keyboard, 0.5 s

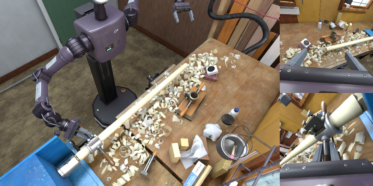R -286 931 372, 88 38 -29, -48 66 -58, 19. L 311 697 1122, 24 49 -84, -93 -12 -34, 110. Camera 1065, 0 81 58, 100 0 0

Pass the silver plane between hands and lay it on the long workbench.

R> d41 r2 w43 x19 L> a7 s8 e3 l2 x5
